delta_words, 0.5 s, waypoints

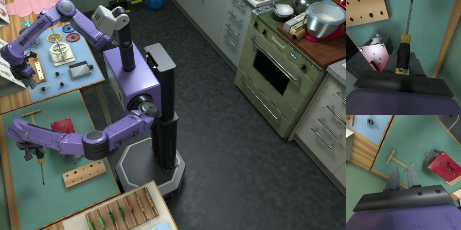R -711 1057 1004, 0 100 0, 95 0 -32, 23. L -604 1147 674, -1 99 13, -99 0 -12, 32. Base. Camera 1309, 1 79 61, 100 -1 0

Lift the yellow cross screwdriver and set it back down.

R right 0 L left 41 down 85 near 21 tipnear 33 ccw 12 tipright 8 close 32 B500500500
